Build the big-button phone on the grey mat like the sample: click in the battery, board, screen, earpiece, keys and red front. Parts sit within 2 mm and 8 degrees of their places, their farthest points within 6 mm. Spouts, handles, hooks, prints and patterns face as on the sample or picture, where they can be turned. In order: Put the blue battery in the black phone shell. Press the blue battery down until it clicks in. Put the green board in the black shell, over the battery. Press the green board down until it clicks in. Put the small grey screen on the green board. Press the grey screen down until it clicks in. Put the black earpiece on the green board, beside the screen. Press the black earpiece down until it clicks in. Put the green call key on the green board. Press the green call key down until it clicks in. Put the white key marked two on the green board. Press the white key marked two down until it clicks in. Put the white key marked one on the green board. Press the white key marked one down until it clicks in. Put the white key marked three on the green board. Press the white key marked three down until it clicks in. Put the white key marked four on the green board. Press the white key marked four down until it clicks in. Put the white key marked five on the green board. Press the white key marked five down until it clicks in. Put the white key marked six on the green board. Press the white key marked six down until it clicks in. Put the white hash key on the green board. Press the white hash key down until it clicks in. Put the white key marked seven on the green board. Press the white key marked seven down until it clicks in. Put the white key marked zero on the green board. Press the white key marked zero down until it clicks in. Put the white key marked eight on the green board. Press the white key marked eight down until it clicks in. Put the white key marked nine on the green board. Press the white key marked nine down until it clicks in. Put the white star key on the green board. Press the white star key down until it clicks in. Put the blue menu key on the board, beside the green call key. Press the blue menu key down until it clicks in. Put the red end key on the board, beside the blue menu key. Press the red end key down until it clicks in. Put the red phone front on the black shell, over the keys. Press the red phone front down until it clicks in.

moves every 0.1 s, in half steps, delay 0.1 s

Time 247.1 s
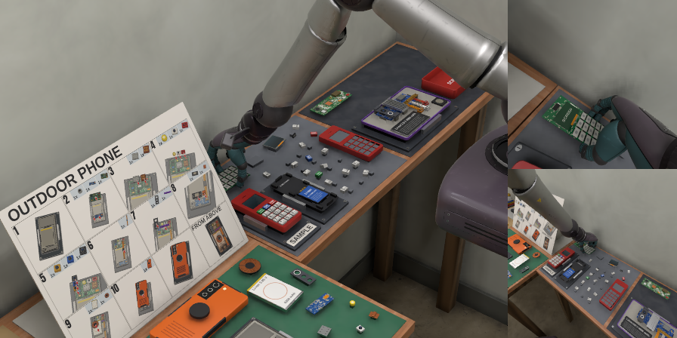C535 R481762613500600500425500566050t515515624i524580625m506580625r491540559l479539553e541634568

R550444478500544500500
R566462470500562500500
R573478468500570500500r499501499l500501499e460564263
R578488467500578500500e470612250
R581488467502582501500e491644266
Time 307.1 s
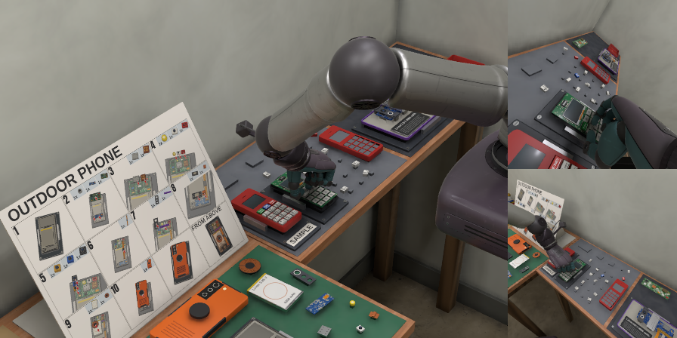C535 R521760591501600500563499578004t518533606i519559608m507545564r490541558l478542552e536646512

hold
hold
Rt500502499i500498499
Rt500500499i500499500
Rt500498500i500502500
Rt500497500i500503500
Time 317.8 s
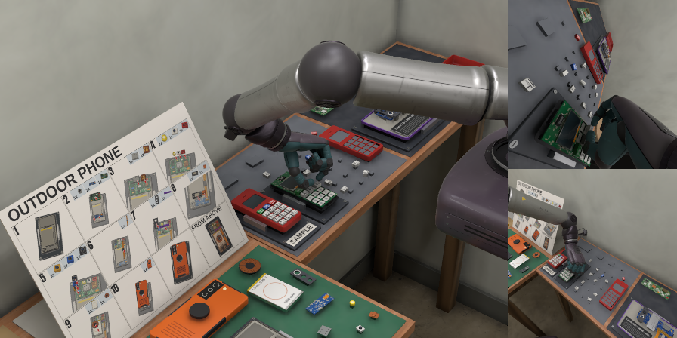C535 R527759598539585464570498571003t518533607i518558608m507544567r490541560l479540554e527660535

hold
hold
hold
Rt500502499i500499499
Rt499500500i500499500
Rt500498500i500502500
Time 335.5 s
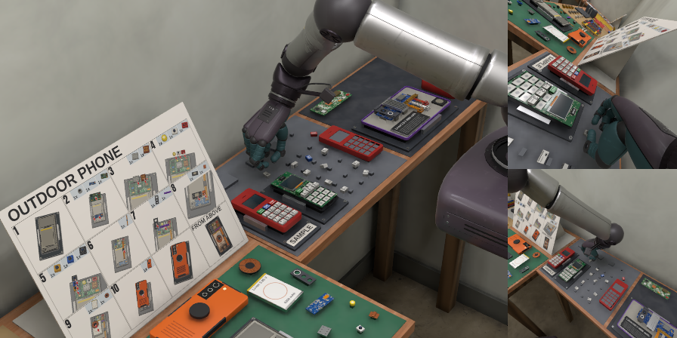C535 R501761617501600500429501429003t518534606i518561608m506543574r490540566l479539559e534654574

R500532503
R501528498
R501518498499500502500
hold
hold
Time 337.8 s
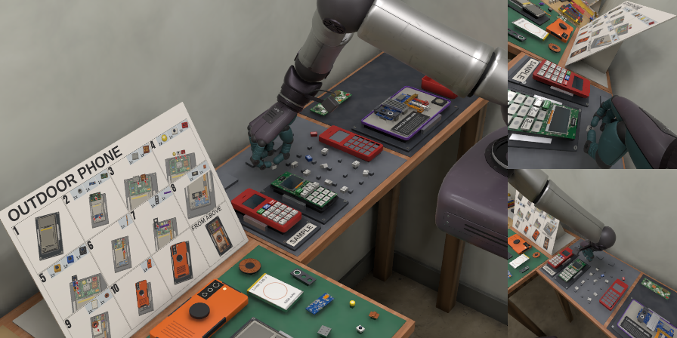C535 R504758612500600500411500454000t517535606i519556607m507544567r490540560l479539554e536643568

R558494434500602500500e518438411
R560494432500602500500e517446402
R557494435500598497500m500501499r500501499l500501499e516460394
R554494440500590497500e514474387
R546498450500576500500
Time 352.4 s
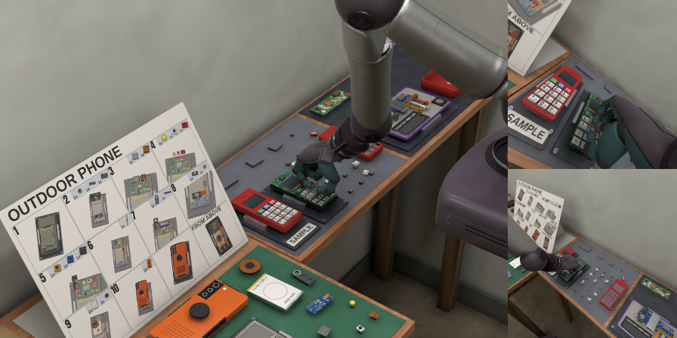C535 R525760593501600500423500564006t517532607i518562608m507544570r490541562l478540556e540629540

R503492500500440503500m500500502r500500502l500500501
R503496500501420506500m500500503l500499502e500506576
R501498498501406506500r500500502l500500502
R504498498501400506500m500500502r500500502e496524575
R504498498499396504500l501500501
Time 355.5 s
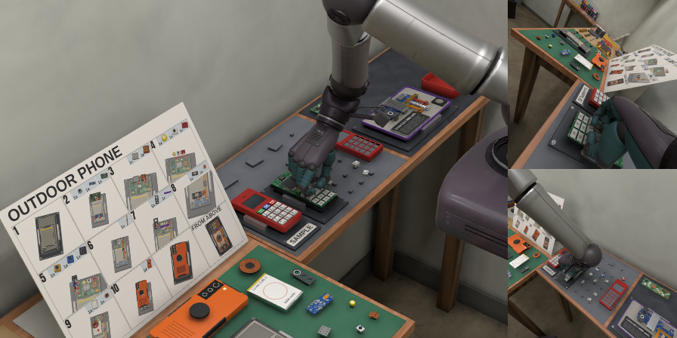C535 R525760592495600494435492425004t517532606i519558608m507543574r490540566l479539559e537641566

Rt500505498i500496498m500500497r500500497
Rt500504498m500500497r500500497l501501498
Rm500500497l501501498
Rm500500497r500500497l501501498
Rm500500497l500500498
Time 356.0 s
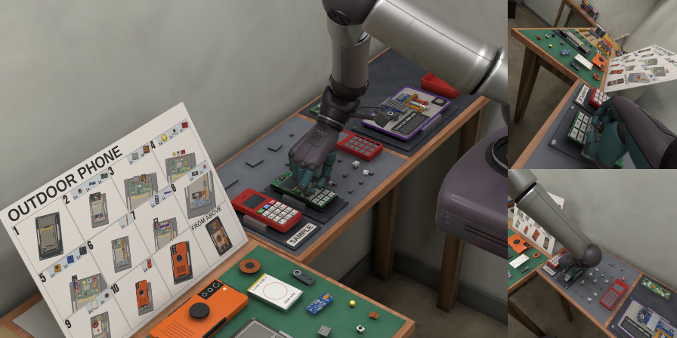C535 R525760592495600494435492425003t518533607i518559608m507544569r490540561l479540555e537641566

R503500500500496500500
R503498500500492500500m500501498r500501498l500501498
R504498501500490500500
hold
Rm500500499r500501499
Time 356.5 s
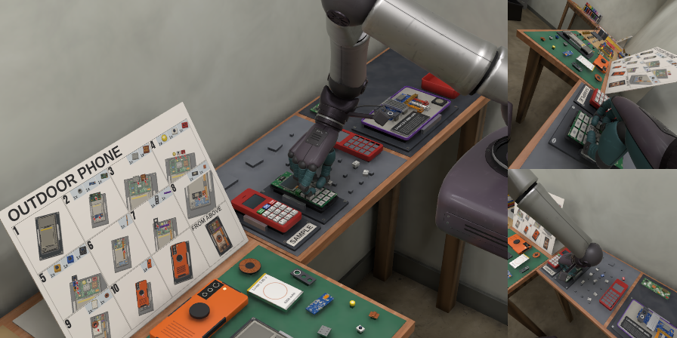C535 R525760592495600494438492422004t517533607i518559608m507545565r490541558l479541552e537641566

hold
hold
Rt500502499i500497499
R503498500t500499500i500499500m500500501
Rt500498500i500502500
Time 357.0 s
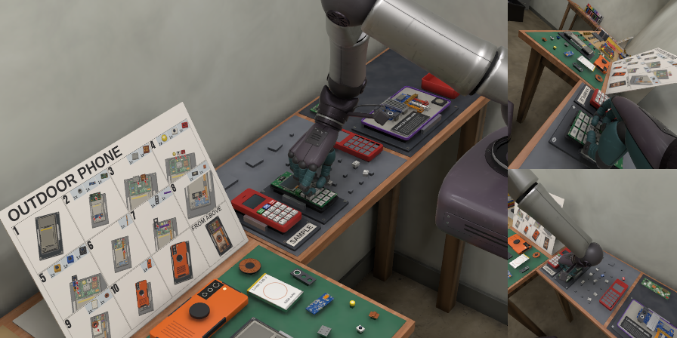C535 R525760592495600494438492422004t517533606i518559609m507544565r490542557l479541552e537641566

Rt500496500i500504499
Rt500498500
Ri499503500m500499504r500500503l500500502
Rt500501500m500500506r500499504l500500503
Ri500501500m500500506l500499504
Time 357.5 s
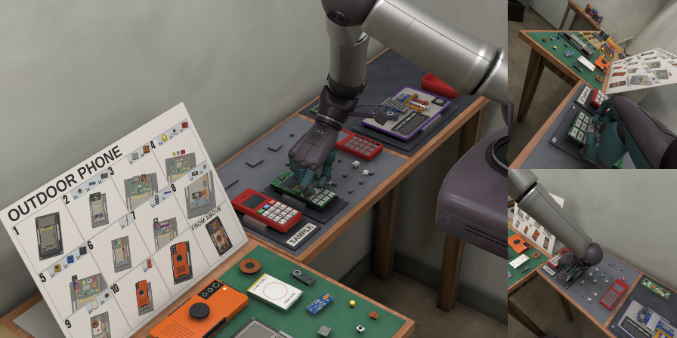C535 R525760592495600494438492422008t517530606i518563608m507544568r490542559l478541553e537641566

Rm499500505l500500503
Rr500500502l501498503
Rl501498503
Rm500500501r500500502
R502496501r500500502
R502494501l500500501
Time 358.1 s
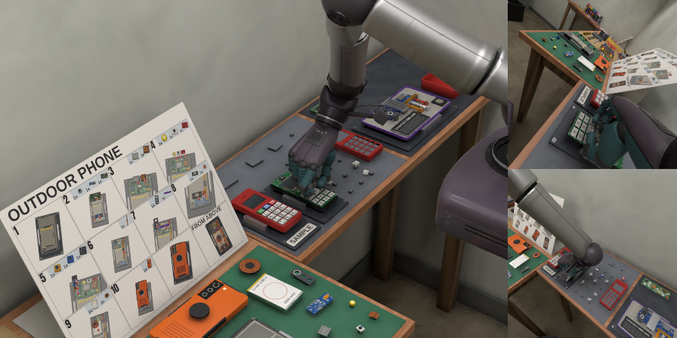C535 R525760592495600494438492422008t517531606i518564608m506543574r490541563l479539559e537641566

R505492509504500498500r500500502
R512494524510500493500
R514500531513500490500
R510508523
R506516512
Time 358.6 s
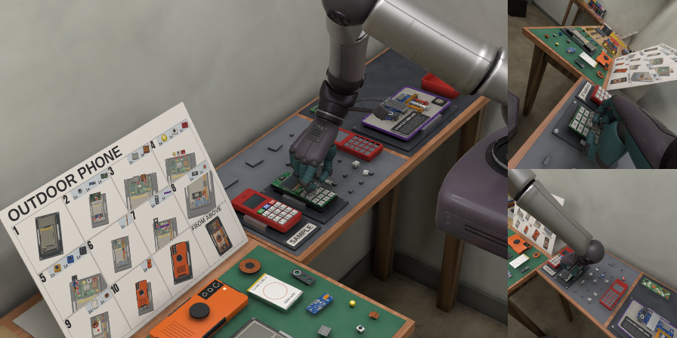C535 R526759596499600499438499421008t517531606i518564608m506543574r490541566l479539560e537640565

R505520504
R506522502
R506528502
R506528502
R508526503i499502505
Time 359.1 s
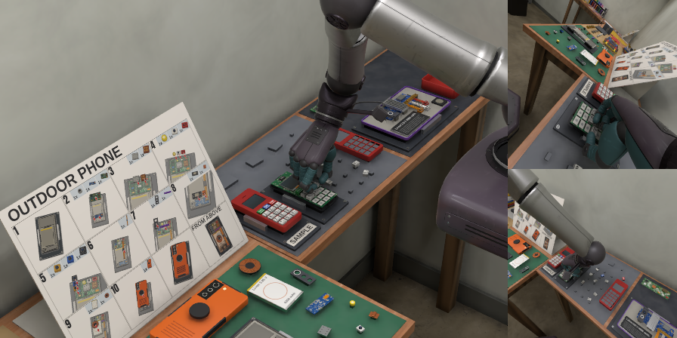C535 R526761597499600499438498421007t517531606i519562603m506543574r490541566l479539560e536643567

Ri498502507
Ri498503509
Ri498504510
hold
R508516506t500501500i498505506
R508500506t500504499i499502504m500500499r500500499l500500499
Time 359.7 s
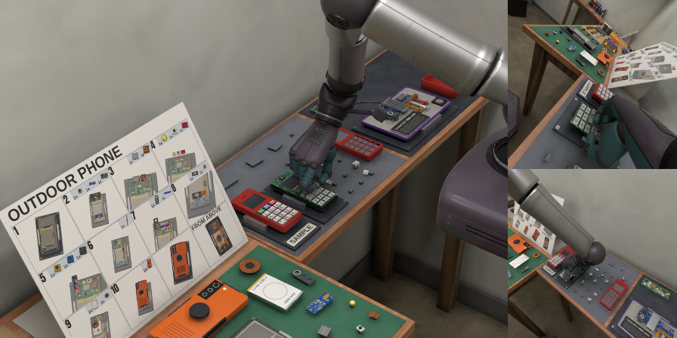C535 R526761596499600498438498421007t517531606i518561604m506543574r490541566l479539560e536643567

R509486517504512498500t501505498i500500502m500500497r500500497l501500497
R510472536504536498500e513478500
R512472560503562500500i500498499m500500497r500500497l501500497e516478512
R516484578500584500500t500502500i500498500m500500497r500500497l500500497
R517500589500596500500t499496502i499501502m500500503r500500504l500500503
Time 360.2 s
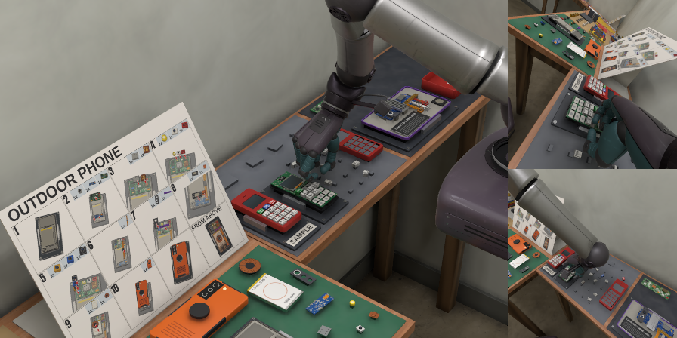C535 R528757606500600500417500444001t518536605i518561606m506544570r491541562l479539556e539639569

R517510593500602500500t500499501i500499501m500500503r499500504l500500503
R517512593502602501500t500497501i500500501m500500502r499500502l500500502
R518514595502602501500m500500502r500500501l500500501e504506518
R516514591502598501500r500500501e500508510
R515512582500590500500e496508502
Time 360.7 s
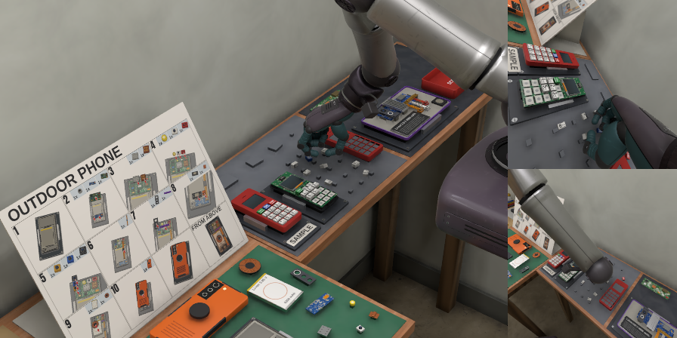C535 R531760624500600500401500510004t518533606i518562608m506543573r490540565l479539559e541639574

R513514568500576500500
R509516550503558500500
R506522532503538500500
R502524517
R502522507
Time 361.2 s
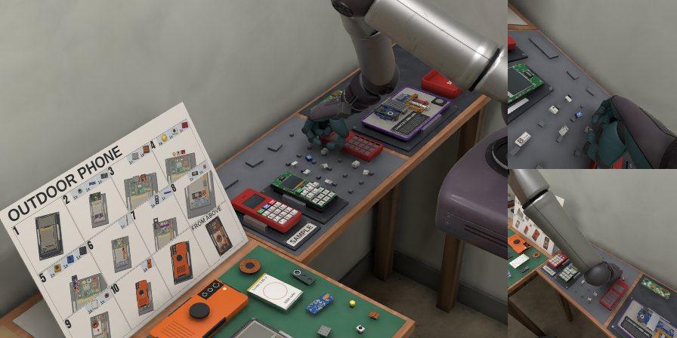C535 R533764637500600500417500555004t518533606i518562608m506543574r490540566l479539559e540642575

R502514501
hold
hold
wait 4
Rt500505500i501495500
hold
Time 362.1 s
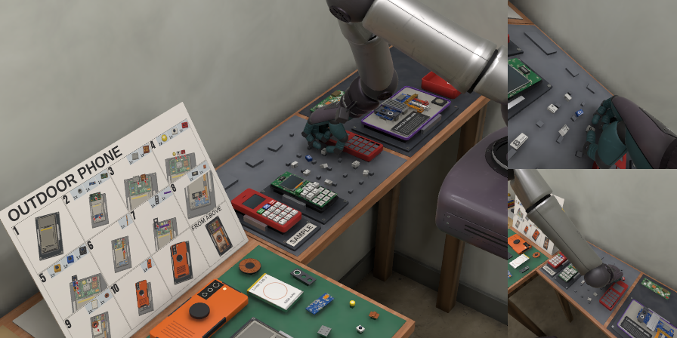C535 R533766637500600500417500556004t518533606i518562608m506543574r490540566l479539559e539644576

Ri500495500
Rt500499500i500497500
Rt500499499i500497498m500500499
Rt500501498i501496497m500500497r500500497l500501498
R501492498l501500497
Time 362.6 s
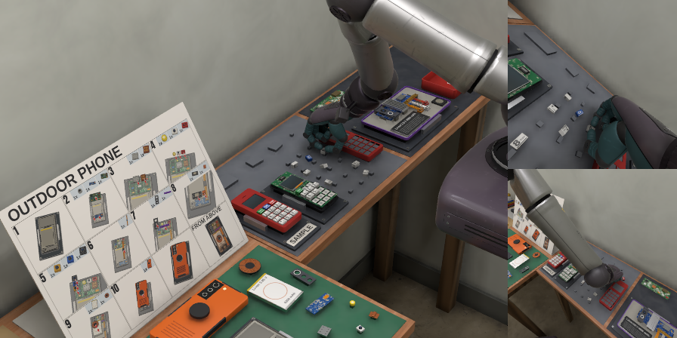C535 R533766637500600500417500556000t518535607i519557608m506543574r490540566l479539559e539644576

R502478497t500505498m500500497r500500497l501500497
R500466477500502500500i500497499m500500497r500500497l501501498
R495460444500506500500m500500497l500500498
R491466410500508500500m500500497r500500497l500500498e495456421
R488474390500508500500m500500497l500500498e492462403
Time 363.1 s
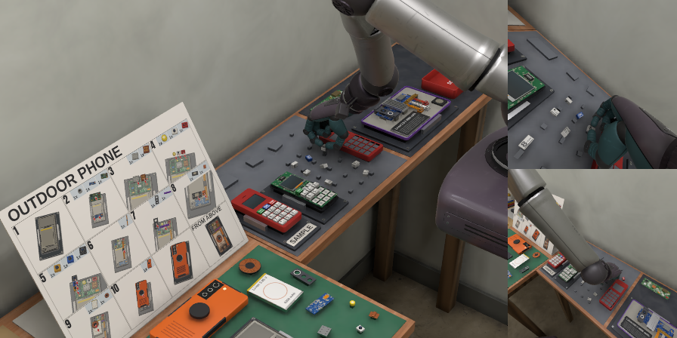C535 R532760632500600500418500557000t517535606i518557608m506543569r490540561l479539555e540637568

R487482382500510500500e492468395
R489484380500510500500m500501498r500501498l500501498e497470392
R491486384500510500500e503474394
R492488398500508500500e507478402
R494496420m500500499r500501499l500501499e505490421
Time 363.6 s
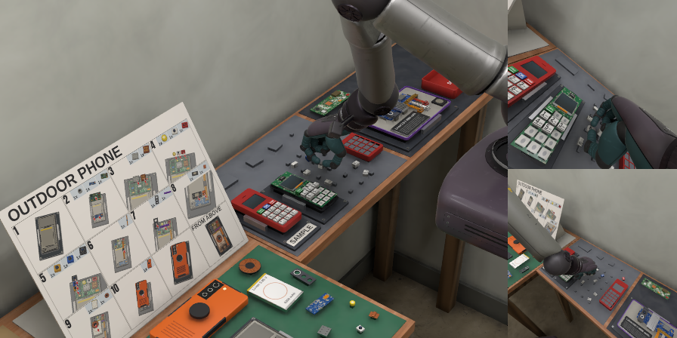C535 R529756606500600501422500563000t517535606i518557608m506544566r490541558l478540552e539630545

R495506444497504500500e500502444
R498516466e492514468
R499522484e485522486
R502518494e486520495
R501512498500500500500e491514498
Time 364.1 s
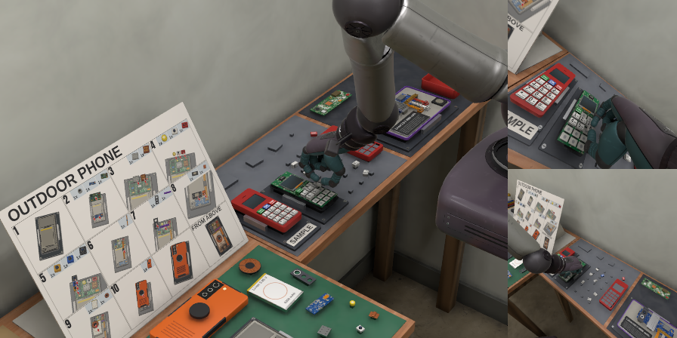C535 R528758596500600500424500565000t517535606i518557608m506544565r490542557l478541552e539632537

Re496506499
hold
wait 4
Rt500502499i500498499
Rt500500499i500499500
Rt500498500i500502500
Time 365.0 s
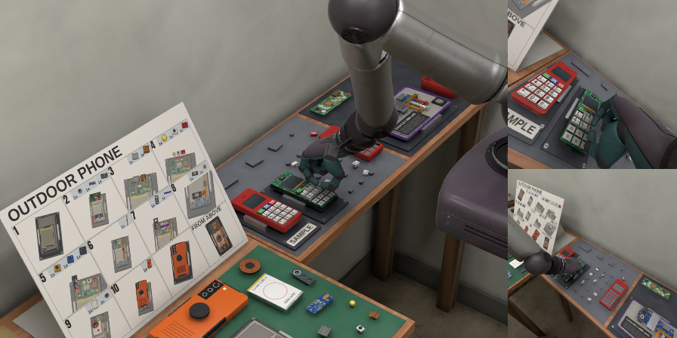C535 R528760596500600500424500565000t517535606i518557608m506544565r490542557l478541552e537634537

Rt500497501i500503500
Rt500497500
Rt500499500i499503500m500499504r500500502l500499502
hold
Rm500500503
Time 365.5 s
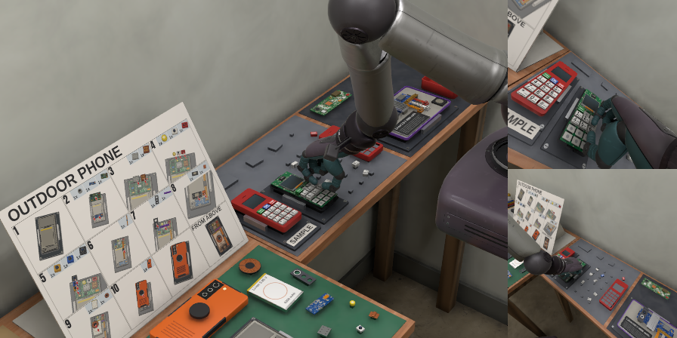C535 R528760596500600500424500565004t517532606i518560608m506543567r490542558l478541553e537634537

Rr500499502l501500501
hold
hold
R503492500502492501500t500498500i500502500
R503488500502478501500
R503488500502454501500i500502500m500500502r500500502l500500502
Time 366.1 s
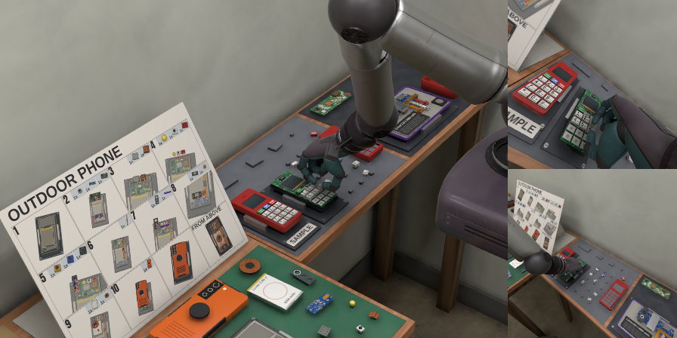C535 R528759596500600500422500563006t517532606i518562608m506544568r490541561l479540554e537634537

R502494501502428504500m500500504
R502498501501410506500m500500504l500500503e489522577
R503500500501402506500m500500503r500500502
R504498498499398504500m500500502
R504498498498396506500r500500502l500500501e488536564
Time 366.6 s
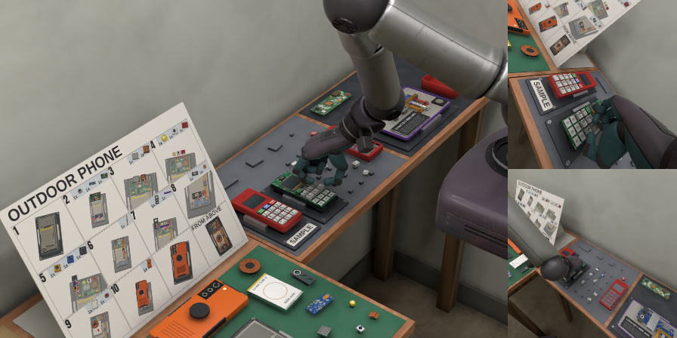C535 R528758596497600501401497510008t517531606i518563608m506543573r490541563l479540557e536636549

R504498498496396505500r500500502
R504500498496400505500m500500501l500499501
R503500500496408505500
R504500501496422502500e489538524
R503502502496444502500l501500501
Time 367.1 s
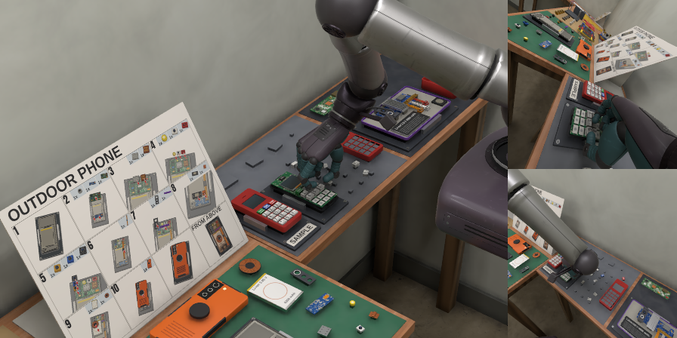C535 R527758596494600496424493435007t517531606i518563608m506543574r490541566l478539559e534644562

R503506500497466500500
R503506500
hold
hold
hold
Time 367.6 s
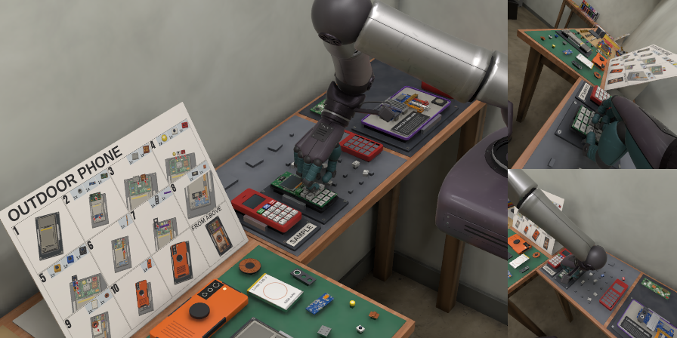C535 R528759596495600494435492425007t517531606i518563608m506543574r490541566l479539559e533647563

hold
hold
hold
R500502500
R500504500
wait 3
Rt500505500i500495500
hold
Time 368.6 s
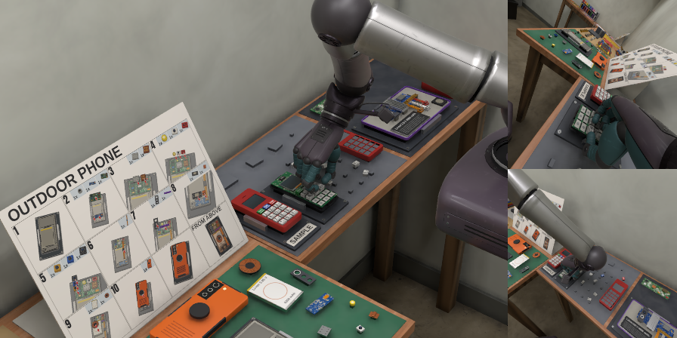C535 R527760596495600494435492425007t517531606i518563608m506543574r490541566l479539559e533648563

Ri500495500
Rt501498500i501495500
Rt500499499i500498499
Rt501502498i501496498m500500497r500500498l500500498
Rt500504498r500500497
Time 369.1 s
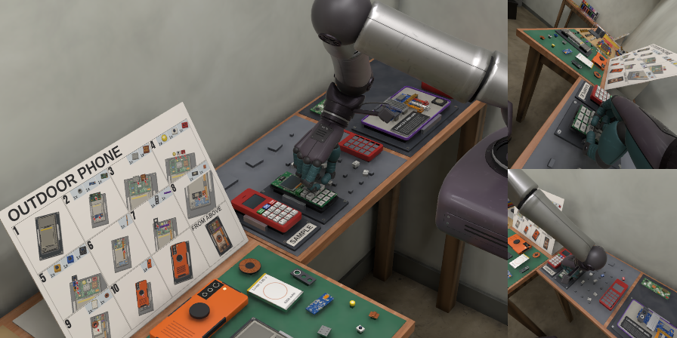C535 R527760596495600494435492425004t518532607i518558609m506543574r490541566l479539559e533648563

Rt500505498m500500497l500500497
Ri501496498m500500497r499500497
Rm500500497r499500497l500500498
Rm500500497l500500498
Rm500500497r500500497l500501498
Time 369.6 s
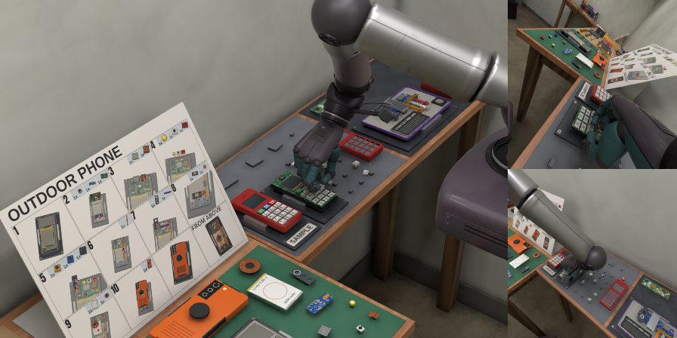C535 R527760596495600494435492425003t518533607i519558608m507543569r490540561l479540555e533648563

hold
R503498500500504500500m500500497r500501498l501501498
R503496500500510500500
hold
R503498500499506502500m500501499r500501499l500500499
hold
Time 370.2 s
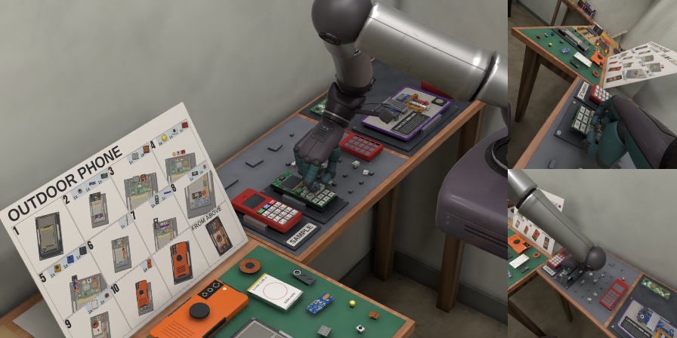C535 R527760596495600494432492427003t518533607i519558608m507544565r490541558l479541553e533647563

hold
Rt500503498i500497498
Rt500501499i500499499
Rt500499500i500501500
Rt500496501i500503500
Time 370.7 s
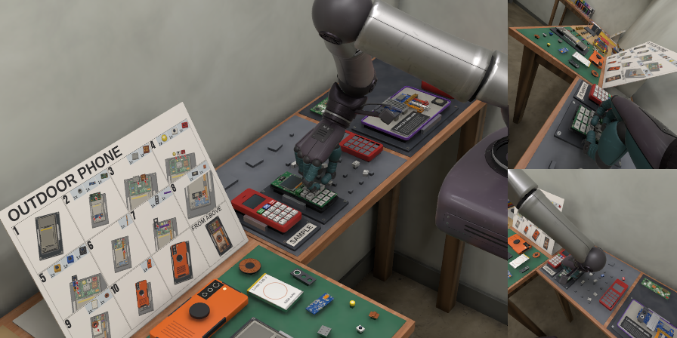C535 R527760596494600493431491428004t518533606i519559608m507544564r490542558l478541552e533647563

R502498501i500504500
Rt500499500i499504500m500499504r500500502l500500502
Rm500500506l500499503
Rm500499507r500499506
Rm500500506
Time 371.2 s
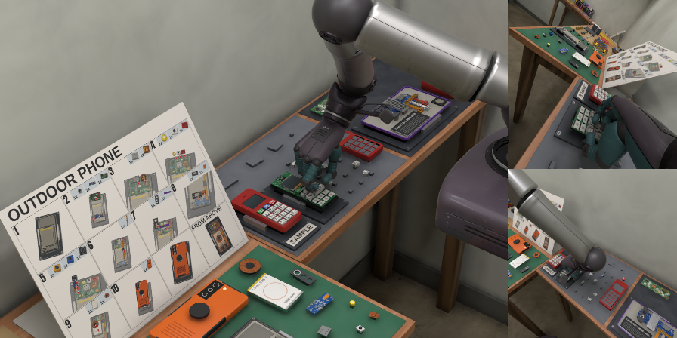C535 R527760596494600493431491428008t518530607i518563608m507544568r490542559l478541554e533647563

Rr500499505l500500502
Rr500500502
Rr500500502
Rm500500501l500500502
R503496500
R503492502501500498500
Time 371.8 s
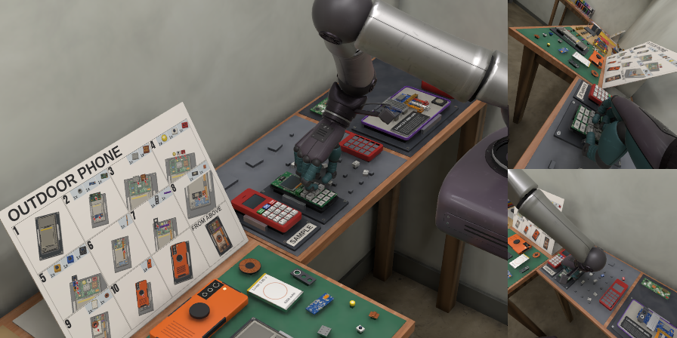C535 R527760596494600493431491428008t518531607i518564608m507544574r490541566l478540558e533647563

R511492516508500493500l501500501
R518498529513500490500
R518506526512500491500
R512512517l500499501
R506516505
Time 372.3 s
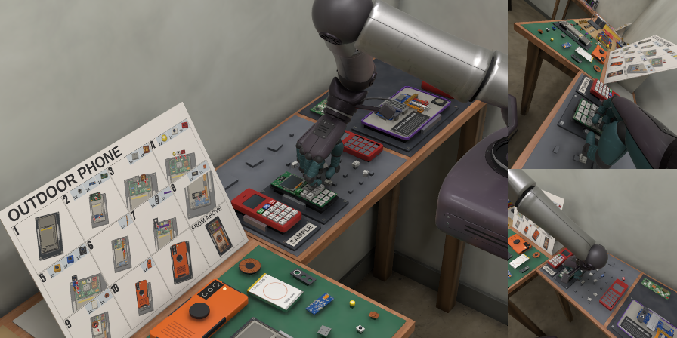C535 R530760600499600499431499428008t518531607i518564608m507543574r490541566l479540559e533647562

R503520502
R504526501
R506530502
hold
R508526503i499503507
